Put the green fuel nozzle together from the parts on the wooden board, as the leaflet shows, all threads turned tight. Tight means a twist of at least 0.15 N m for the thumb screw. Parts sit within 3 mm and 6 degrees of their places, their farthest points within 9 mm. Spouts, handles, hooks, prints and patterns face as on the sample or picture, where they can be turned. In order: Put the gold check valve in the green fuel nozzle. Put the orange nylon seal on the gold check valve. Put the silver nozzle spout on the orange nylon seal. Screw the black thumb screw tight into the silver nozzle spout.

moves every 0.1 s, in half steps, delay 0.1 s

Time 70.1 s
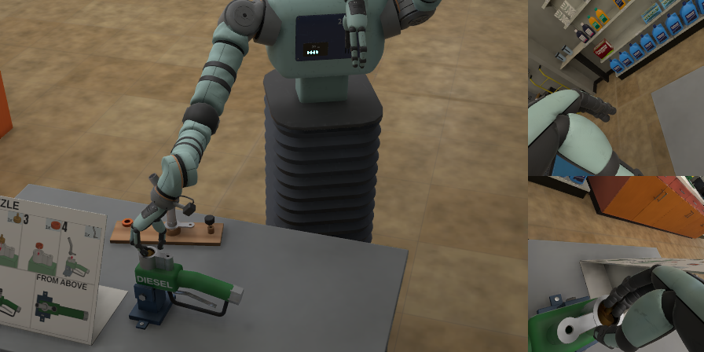C533 R435768589510599503404510473021t513522604i520557605m505555605e460729670 L549669634500600500488500599081t513510603i518411604m503410605e614626691

R501496504m500502501
hold
Rm501502500
hold
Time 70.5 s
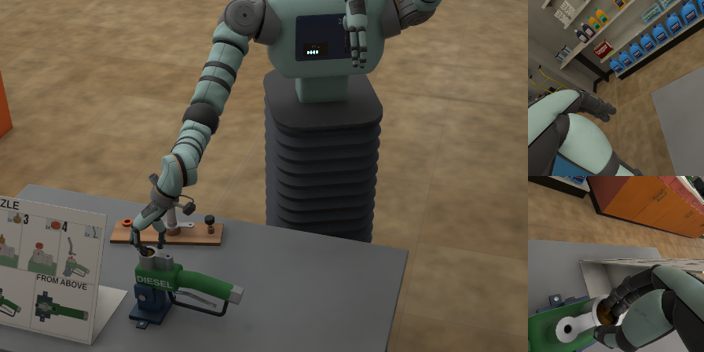C533 R435767590510599503404510473022t513522604i520557605m505556605e460729670 L549669634500600500488500599081t513510603i518411604m503410605e614626691

hold
R501488501499490501500
R499480501500480503500
R499480501498472504500m500501501
